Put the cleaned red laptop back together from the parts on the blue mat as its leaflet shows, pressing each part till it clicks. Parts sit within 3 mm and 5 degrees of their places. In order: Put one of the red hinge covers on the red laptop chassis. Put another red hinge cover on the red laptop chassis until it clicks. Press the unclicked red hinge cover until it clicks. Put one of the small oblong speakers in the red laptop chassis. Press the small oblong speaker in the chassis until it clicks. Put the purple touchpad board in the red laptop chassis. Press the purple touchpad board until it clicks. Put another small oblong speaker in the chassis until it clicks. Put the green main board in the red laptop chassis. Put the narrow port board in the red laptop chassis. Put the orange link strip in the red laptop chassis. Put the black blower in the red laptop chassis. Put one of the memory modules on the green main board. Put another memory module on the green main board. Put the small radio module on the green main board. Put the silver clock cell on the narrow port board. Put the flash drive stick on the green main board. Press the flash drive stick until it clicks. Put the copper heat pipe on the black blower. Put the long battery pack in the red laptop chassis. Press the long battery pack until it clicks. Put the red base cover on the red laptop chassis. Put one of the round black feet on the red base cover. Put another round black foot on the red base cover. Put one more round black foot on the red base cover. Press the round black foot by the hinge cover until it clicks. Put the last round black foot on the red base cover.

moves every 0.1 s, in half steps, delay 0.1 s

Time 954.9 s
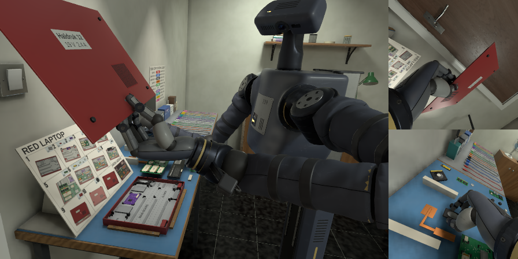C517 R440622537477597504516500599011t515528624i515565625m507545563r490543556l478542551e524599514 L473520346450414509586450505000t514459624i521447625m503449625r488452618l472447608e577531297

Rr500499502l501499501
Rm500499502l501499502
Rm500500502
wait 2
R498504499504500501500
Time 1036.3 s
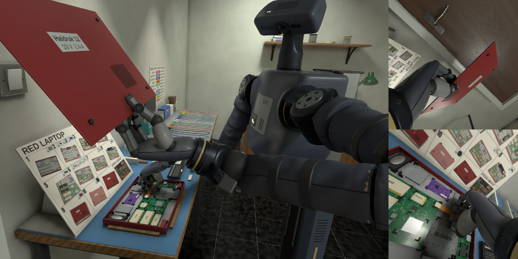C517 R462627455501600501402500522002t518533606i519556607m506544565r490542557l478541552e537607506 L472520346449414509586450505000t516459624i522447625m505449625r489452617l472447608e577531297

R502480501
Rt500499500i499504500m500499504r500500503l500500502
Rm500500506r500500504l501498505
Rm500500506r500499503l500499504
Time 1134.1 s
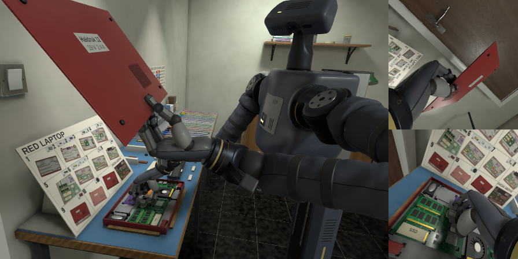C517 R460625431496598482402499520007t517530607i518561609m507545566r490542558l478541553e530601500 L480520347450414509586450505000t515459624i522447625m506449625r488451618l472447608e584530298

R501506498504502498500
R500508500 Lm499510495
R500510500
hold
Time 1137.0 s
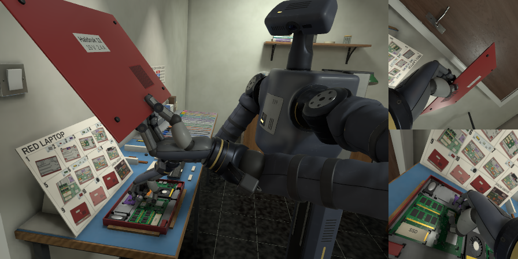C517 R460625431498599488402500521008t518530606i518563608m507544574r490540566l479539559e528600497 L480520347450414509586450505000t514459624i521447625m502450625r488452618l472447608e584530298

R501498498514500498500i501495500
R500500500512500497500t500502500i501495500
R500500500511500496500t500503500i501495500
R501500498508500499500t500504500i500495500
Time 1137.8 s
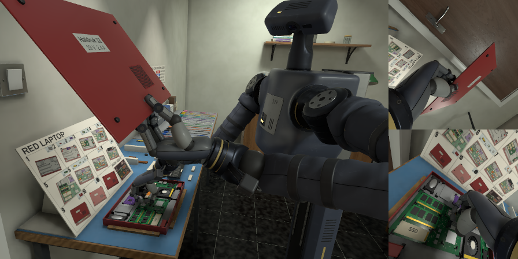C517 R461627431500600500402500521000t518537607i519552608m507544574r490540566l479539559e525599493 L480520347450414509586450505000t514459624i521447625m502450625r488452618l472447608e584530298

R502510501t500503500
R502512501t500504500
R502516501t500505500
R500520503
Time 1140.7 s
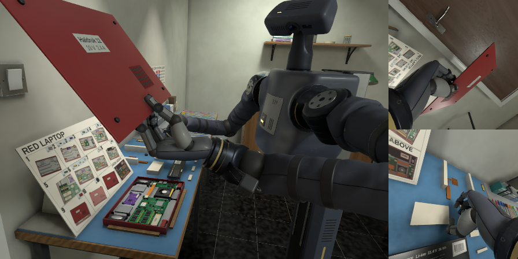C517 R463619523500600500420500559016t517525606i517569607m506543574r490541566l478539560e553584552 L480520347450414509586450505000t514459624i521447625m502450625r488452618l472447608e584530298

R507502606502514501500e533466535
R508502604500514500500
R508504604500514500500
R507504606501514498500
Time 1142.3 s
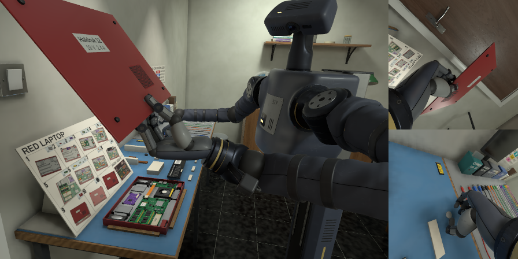C517 R465627590500600500442500581016t517525606i517569607m506543574r490541566l478539560e560572563 L480520347450414509586450505000t514459624i521447625m502450625r488452618l472447608e584531298

hold
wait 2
R501510498499500502500
R501522496500500503500
R500524497
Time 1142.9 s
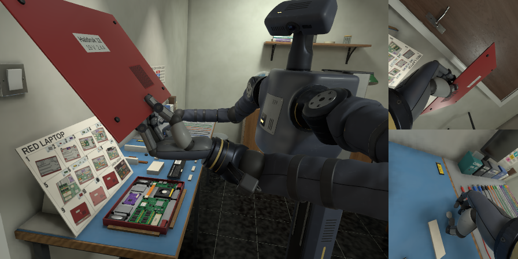C517 R465629590500600500442500581016t517525606i517569607m506543574r490541566l478539560e561573562 L480520347450414509586450505000t514459624i521447625m502450625r488452618l472447608e584531298

R500518500
R500508500
hold
hold
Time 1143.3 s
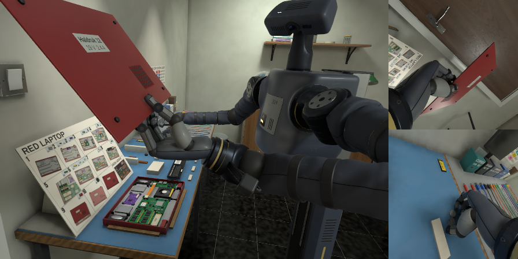C517 R465632590499600500442499581016t517525606i517569607m506543574r490541566l478539560e560575561 L480520347450414509586450505000t514459624i521447625m502450625r488452618l472447608e584531298

hold
R500502500
R500504500
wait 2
Rt501504501i500496501 Lt503461476i498522488m503515491r501500500
Rt501505500
Ri500496500
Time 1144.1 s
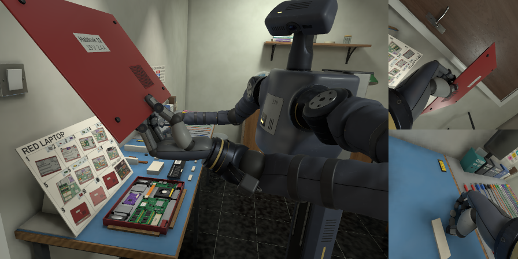C517 R465632590499600500442499581014t517526606i517568608m506543574r490541566l478539560e560575561 L480520347450414509586450505000t515459624i521447625m503449625r488452618l472447608e584531298

Ri501495500 Lm502514492r500501499
hold
Rt500501500i500496500
Rt500502500i500496500
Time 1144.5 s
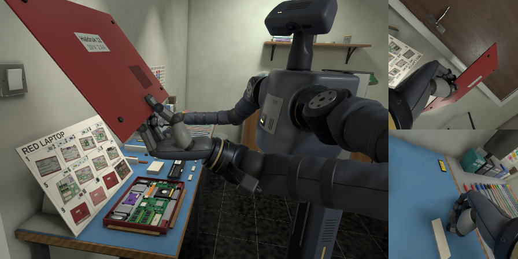C517 R465632590499600500442499581007t517530606i518562607m506543574r490541566l478539560e560575561 L480520347450414509586450505000t515459624i522447625m503449625r488451618l472447608e584531298

Rt500503500i500496500
Ri500498501
Rt500501499i500499499r500500499
Rt501503498i501496498m500500497r500500497l501500497
hold
Rt501504498i501495498m500500497r500500497
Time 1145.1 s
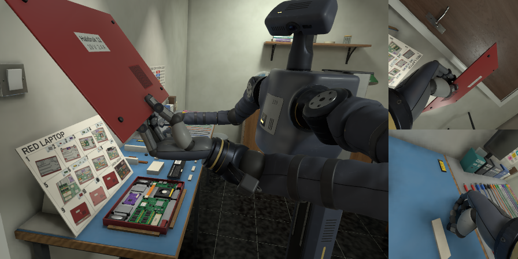C517 R465632590499600500442499581006t518531606i518561607m506543572r490541564l479539558e560575561 L480520347450414509586450505000t515459624i522447625m503449625r488451617l472447608e584531298

Rt500504498m500500497r500500497l501500497
Rm500500497r500500497
Rm500500497r500500497
Rm500500497r500500497l500500498
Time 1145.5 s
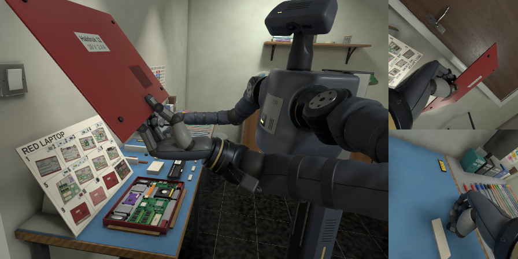C517 R465632590499600500442499581006t518531606i518561607m506543568r490540561l479539555e560575561 L480520347450414509586450505000t515459624i522447625m503449625r488451617l472447608e584531298

R502502501
R500492500m500500497r500501497l500501498
R501480496
R502468481500496500500
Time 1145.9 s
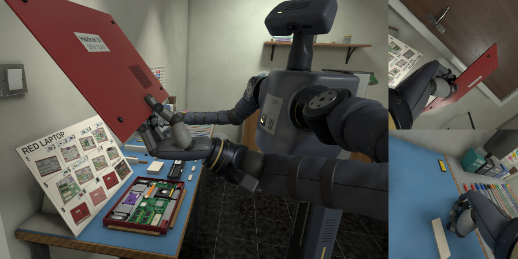C517 R465631590499600500442499581006t518531606i518562608m506543565r491541558l479540552e561574562 L480520347450414509586450505000t515459624i522447625m503449625r488451617l472447608e584531298

R505462461498490499500m500501499r499501499l500501499
R507466435498484499500
R510472414498478499500e524486508
R510478404498476499500m500501499r500502499l500501499e521490506
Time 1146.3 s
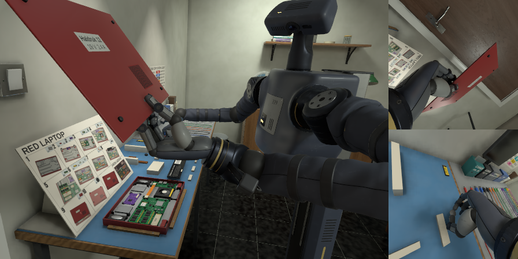C517 R466624581500600500436500577006t518532606i518562608m506544564r490542557l479541551e564572563 L480520347450414509586450505000t515459624i522447625m503449625r488451617l472447608e584531298

R509482399498476499500e513496503
R509488396498476499500e507500500
R509490396498474499500
R511490397497474498500
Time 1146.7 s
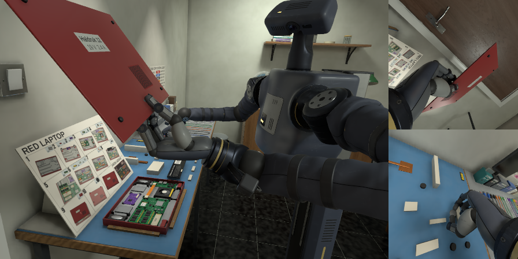C517 R469620559500600500423500564006t518532606i518562608m506545563r490543556l478542550e567571564 L480520347450414509586450505000t515459624i522447625m503449625r488451617l472447608e584530298

R511492397497474498500
R509494396498474499500
R509496396498476499500
R508496398497476498500
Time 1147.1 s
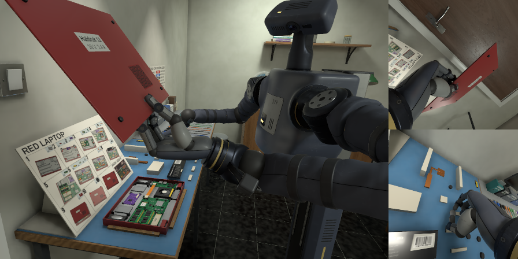C517 R473618534502600499411502546006t518532606i518562608m506545563r490543556l478542550e565575561 L480520347450414509586450505000t515459624i522447625m503449625r488451617l472447608e584530298

R509498399498474496500
R511500397500474497500
R511500397498476499500
R511500397498476499500
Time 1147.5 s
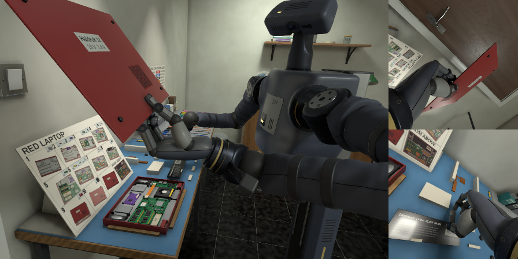C517 R475618514504600499405504530006t518532606i518562608m506545563r490543556l478542550e560580557 L480520347450414509586450505000t515459624i522447625m503449625r488451617l472447608e584530298

R509502396498474499500
R509504396498474499500
R509506399500476497500e460532454
R510508402500476497500
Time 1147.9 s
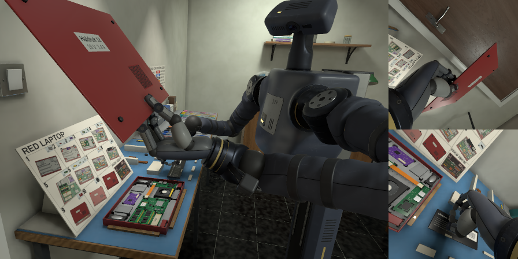C517 R478618491505600500401505511006t518532606i518562608m506545563r490543556l478542550e553589547 L480520347450414509586450505000t515459624i522447625m503449625r488451617l472447608e584530298

R509510406498476499500
R508512420498482499500
R506514439500486500500
R504518465500490500500
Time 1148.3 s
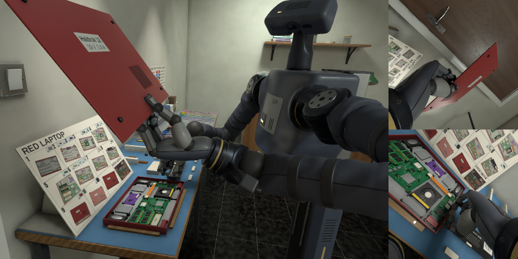C517 R481621469506600501400506493006t518532606i518562608m506545563r490543556l478542550e545596534 L480520347450414509586450505000t515459624i522447625m503449625r488451617l472447608e584530298

R501520488
R501514498 Lt504461476r499500500
hold
hold
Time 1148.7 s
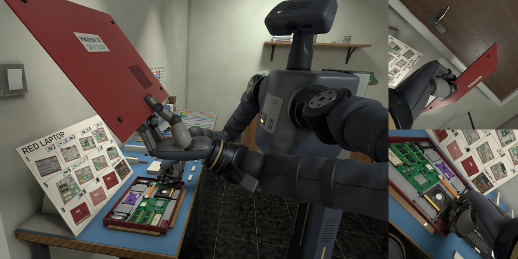C517 R482624466507600501401507490006t518532606i518562608m506545563r490543556l478542550e546597533 L480520347450414509586450505000t515459624i522447625m503449625r488451618l472447608e584530298

hold
hold
hold
R500502500499500502500
R500506500498500503500
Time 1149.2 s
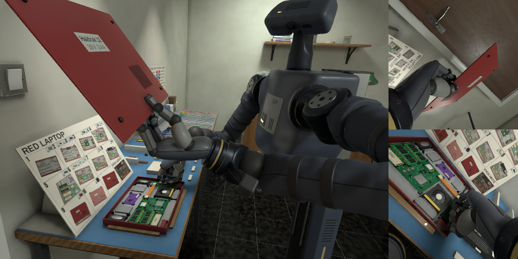C517 R482624466506600500401506490006t518532606i518562608m506545563r490543556l478542550e546597533 L480520347450414509586450505000t515459624i522447625m503449625r487451618l472447608e584530298

R499508502496500505500
R499510502
R500510500t499503498i501494497
R500508500
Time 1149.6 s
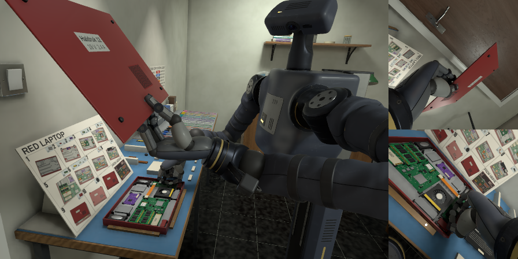C517 R481627466504600499401504490006t518532606i518562608m506545563r490543556l478542550e548597534 L480520347450414509586450505000t515459624i522447625m503449625r487451618l472447608e584530298

hold
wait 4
Rt500502499i501497499
Rt501500500i500499500
Rt500498500i500502500
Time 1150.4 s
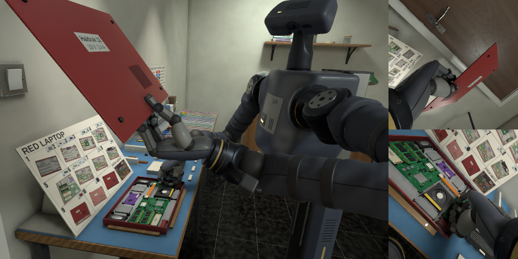C517 R481627466504600499401504490006t518532606i518562608m506545563r490543556l478542550e548597534 L480520347450414509586450505000t515459624i522447625m503449625r487451618l472447608e584530298

Rt500496501i500503500
Rt499495500i499505500
Ri499504500m500499505r500498504l500498504
Ri499503500m500499506r500499503l500499503
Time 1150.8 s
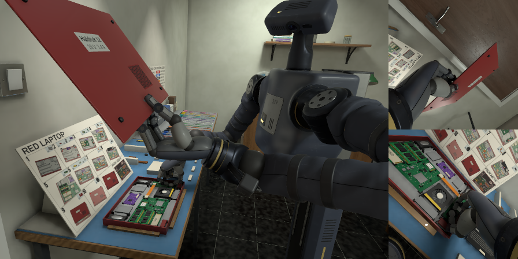C517 R481627466504600499401504490012t518528607i518565608m506545563r490543556l478542550e548597534 L480520347450414509586450505000t515459624i522447625m503449625r487451618l472447608e584530298

Rm500500506r500498507l501498506
R500496500m500500506r500499504l501499503
R500488500m500500505r500500504l500500502
R500486500m500499504r500500502l500500502
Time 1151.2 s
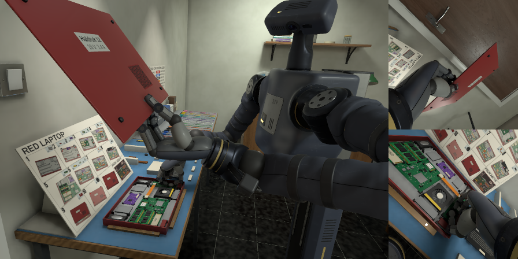C517 R481626466504600499401504490014t517526606i517568608m506544571r490541562l479539556e548597534 L480520347450414509586450505000t515459624i522447625m503449625r487451618l472447608e584530298

Rr500500502
Rr500500502
Rr500500502l500500502
Rr500499501
R502500501500504500500t500505500i500495500r500499501
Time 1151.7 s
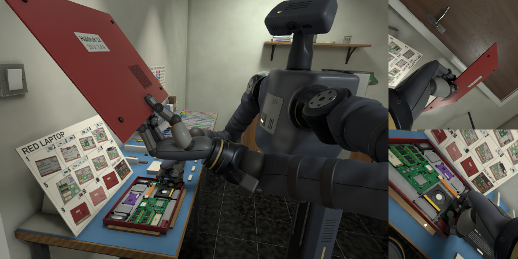C517 R481625466504600499401504490014t517526606i517568608m506543574r490541566l478539559e547597534 L480520347450414509586450505000t515459624i522447625m503449625r487451618l472447608e584530298

R503500500499508502500
R503500500500512503500i501495500
R501500498500516503500i501495500
R501500498502516501500t500501500i500495500
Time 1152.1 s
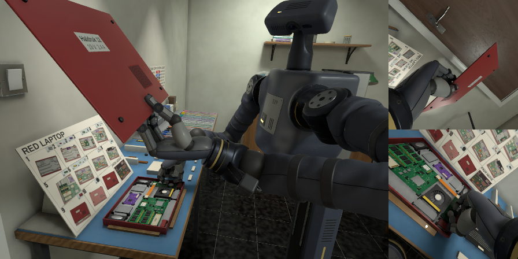C517 R482625466502600498400502499006t517531606i518562608m506543574r490540566l478539560e549598532 L480520347450414509586450505000t515459624i522447625m503449625r487451618l472447608e584530298

R502500501502516501500t500502500i500495500
R502500501500516503500t500503500i500494500
R503500500500516503500t500504500i501494500
R503500500502512501500i501494499 Lr501501500
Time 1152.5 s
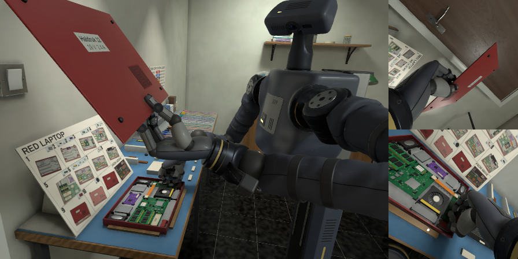C517 R482625466501600499401501511000t517534606i519555609m506543574r490540566l478539560e550601528 L480520347450414509586450505000t515459624i522447625m503449625r487451618l472447608e584530298

R500500500502510501500t500503500
R500502500502506501500t500503500
R500508500t500503500e498500503 Lr500502499
R500512500t500504500i500499500
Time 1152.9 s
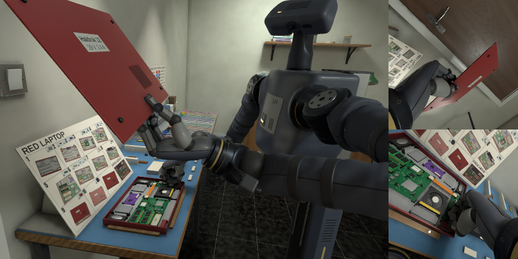C517 R482625466500600499401500516000t517537607i519552608m506543574r490540566l478539560e550602526 L480520347450414509586450505000t515459624i522447625m503449625r488451618l472447608e584530298

R500512500t500505500
R500510500t500502500i500499500
R502512501t501507496i501493496m500500499r500500499l501500499
R502516501t503516489i503484489m500500497r500500497l501500498
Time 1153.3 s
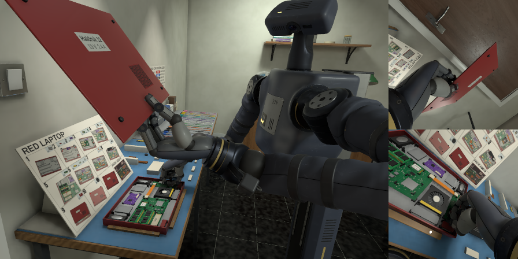C517 R482627466499600499401499516000t517540606i519552607m506543574r490540566l478539559e550601527 L481519347450414509586450505000t515459624i522447625m503449625r488451618l472447608e584530298

R502518501t505523482i506478482l501500497
R502518501t505523482m500500497r500500497
Rm500500497r500500497l501500498
Rm500500497r500500497l500500498
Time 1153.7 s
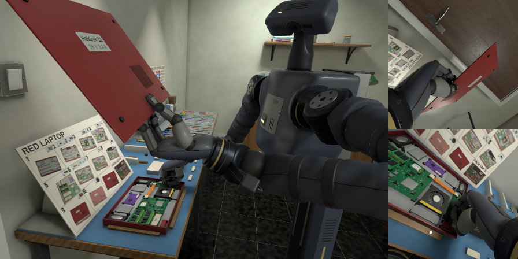C517 R482628466498600499401499516000t517541605i519551606m506543570r490540563l479539557e550602527 L481520347450414509587450505000t515459624i522447625m503449625r488451618l472447608e584530298

Rm500500497r500500497l500500498
Rm500500497r500500497l500500498
R503508500t504520485i504481485m500500499r500500499
R503490500t502508494i502494494m500500502r500500502l500500502
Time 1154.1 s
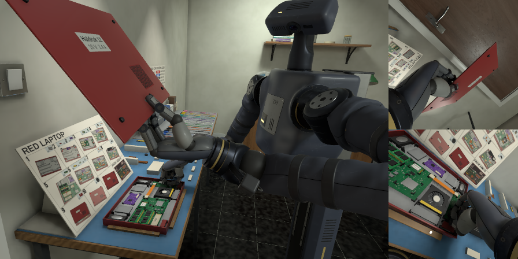C517 R482628466499600499401499516000t517541605i519551607m506543566r490540559l479540554e550602527 L481520347450414509586450505000t515459624i522447625m503449625r488451618l472447608e584531298

R502472501t501493501i499510500m500500504r499501505l500499504
R502454501t500486501i498516501m500500504
R502454501t500487501r500501503l500500502
R500466500t500491501m500500502r500500502l500500502
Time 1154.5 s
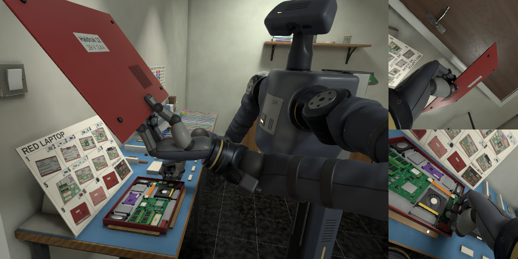C517 R482620466500600499401500516008t517530606i518565607m507543571r490541564l478539558e547601526 L480520347450414509586450505000t515459624i522447625m503449625r488451618l472447608e584531298

R500482500m500500504r500500502
R500494500
hold
hold
B501500500
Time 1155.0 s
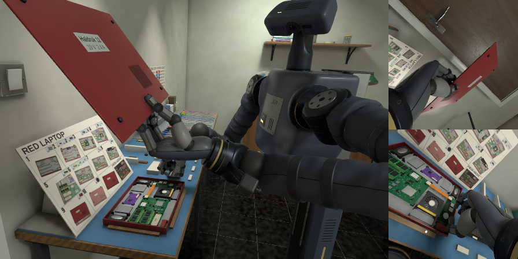C517 R482617466500600500401500516012t518527607i517567608m507543574r490541566l478539559e546601525 L480520347450414509586450505000t515459624i522447625m503449625r488451618l472447608e584531298

B510500500
B524500500
B535500500
B535500500
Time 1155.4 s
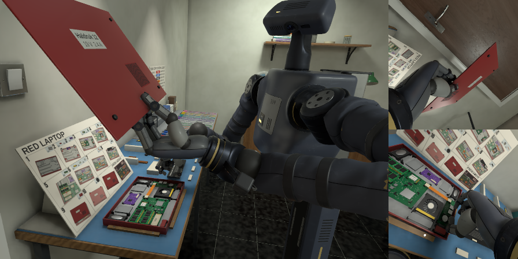C517 R478617466499600499401499516013t518527607i517567608m507543574r490541566l478539559e541601525 L477519347450414509587450505000t515459624i522447625m503449625r488451618l472447608e579530298

B524500500
hold
hold
hold
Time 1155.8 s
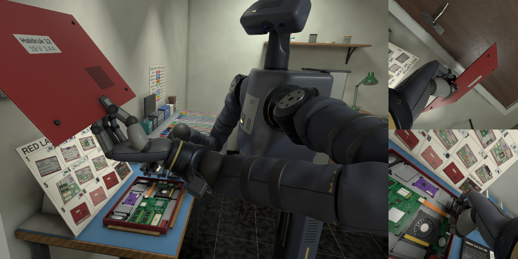C517 R466618464500600500401500516013t518527607i517567608m507543574r490541566l478539559e531601524 L464520346449414509586450505000t515459624i522447625m503449625r488451618l472447608e569531297

hold
hold
hold
hold
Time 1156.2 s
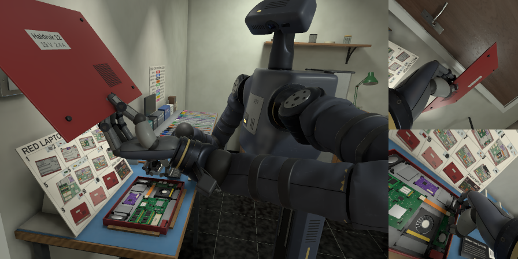C517 R466618464500600500401500516013t518527607i517567608m507543574r490541566l478539559e531601524 L464520346449414509586450505000t515459624i522447625m503449625r488451618l472447608e569531297

hold
hold
Lr501503499
R497498508500502500500t499496500i499504500
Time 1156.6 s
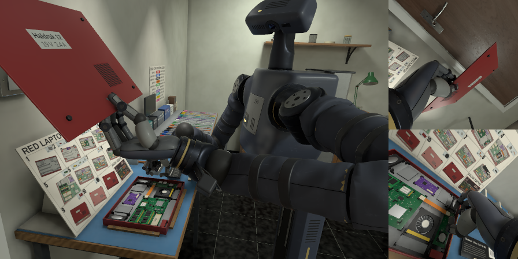C517 R467617465500600500401500516013t518527607i517567608m507543574r490541566l478539559e531601524 L465520346450414509586450505000t515459624i522447625m503449625r488451618l472447608e569531297

R495488524499508502500
R490482543497514500500
R482484567494520501500
R477488586494526501500
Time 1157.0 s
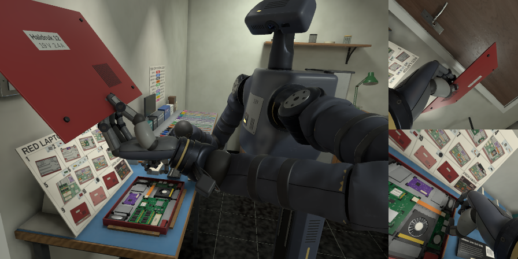C517 R465615471499600498403500524018t517523607i517571608m507543574r490541566l478539559e532600528 L465520346450414509586450505000t515459624i522447625m503449625r488452618l472447608e569531297

R474490596493532502500
R474492601495534504500e521482539
R474494601495532504500e519480537
R474496601495532504500e517484531
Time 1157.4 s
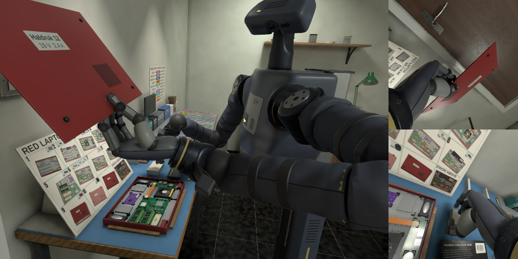C517 R459613489497600494410500543018t517523607i517571608m507543574r490541566l478539559e536597534 L465520346450414509586450505000t515459624i522447625m503449625r488452618l472447608e569530297

R472498602495534504500e516488525
R472498602496534505500e513488520
R474498601496534505500e511490516
R474500601496534505500e506492512
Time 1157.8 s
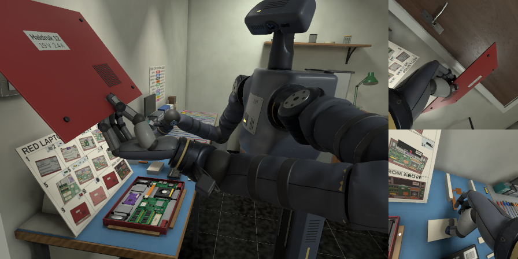C517 R451612514492599490426500567018t517523607i517571608m507543575r490541566l478539559e539593541 L465520346450414509586450505000t515459624i522447625m503449625r488452618l472447608e569530297

R474502601497532508500e502492511
R474502601497532508500e497492510
R474504601498534506500
R474504601498534506500
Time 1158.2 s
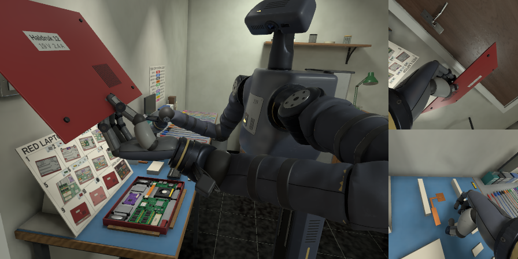C517 R444613537485598490445500583018t517523607i517571608m507543575r490541566l478539559e538592543 L465520346450414509586450505000t515459624i522447625m503449625r488452618l472447608e569531297

R473504598498532506500
R473504598500532507500
R472506599500534507500e472488504
R474508601500534507500e466484505
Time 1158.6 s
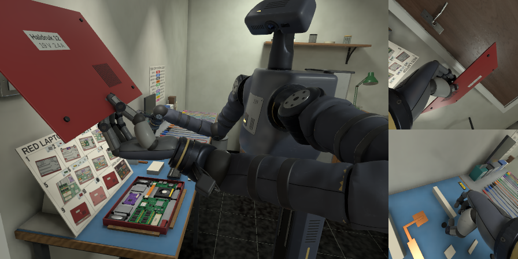C517 R437614558478597492467501594018t517523607i517571608m507543575r490541566l478539559e533590543 L465520346450414509586450505000t515459624i522447625m503449625r488452618l472447608e569531297

R474510601500534507500e462484501
R473512598501532508500e456482499
R472512597501532508500
R473516595502532507500
